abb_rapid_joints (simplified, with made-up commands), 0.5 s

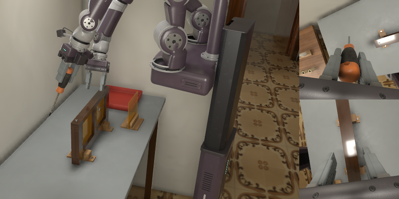R joints -29 49 24 83 57 29 56, 414 110 266, -9 41 -91, 98 20 -1, 54. L joints 34 0 35 115 0 7 126, 367 394 423, 31 21 -93, -30 -91 -30, 33. Torso joints 938. Base. Camera -326 1354 928, 32 -84 -44, -92 -39 8
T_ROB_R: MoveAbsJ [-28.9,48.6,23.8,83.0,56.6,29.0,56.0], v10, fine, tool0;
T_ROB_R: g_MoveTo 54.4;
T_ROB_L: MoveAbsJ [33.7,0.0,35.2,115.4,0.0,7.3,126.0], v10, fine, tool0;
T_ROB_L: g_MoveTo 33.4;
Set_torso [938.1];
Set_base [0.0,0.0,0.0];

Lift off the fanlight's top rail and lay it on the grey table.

T_ROB_R: MoveAbsJ [-32.2,57.9,25.6,74.2,63.2,26.4,52.4], v150, fine, tool0;
T_ROB_R: g_MoveTo 51.4;
T_ROB_L: MoveAbsJ [33.6,-0.1,35.2,115.5,0.0,7.3,126.1], v10, fine, tool0;
T_ROB_L: g_MoveTo 0.0;
Set_base [0.1,-0.1,0.0];
